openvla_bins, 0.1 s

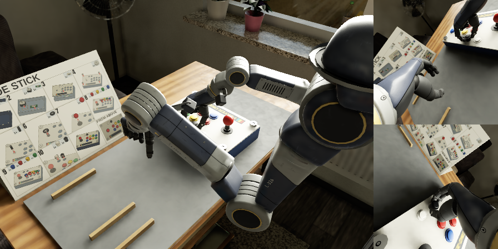R 25 2 1022, -2 79 62, -97 -17 18, 16, tips 15 31 124, 24 62 126, 6 61 125, -10 43 56, -22 42 51. L -105 55 821, -1 78 62, 30 60 -75, 45, tips 15 -16 124, 24 -77 125, 6 -77 125, -10 -40 65, -22 -39 59. Base. Camera 715, 2 -78 -62

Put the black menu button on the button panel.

128 128 128 128 128 128 4 127 123 130 129 130 128 128 130 129 128 128 128 128 128 128 128 128 128 128 128 128 119 128 128 128 128 128 128 128 128 128 128 128 128 128 128 128 128 128 128
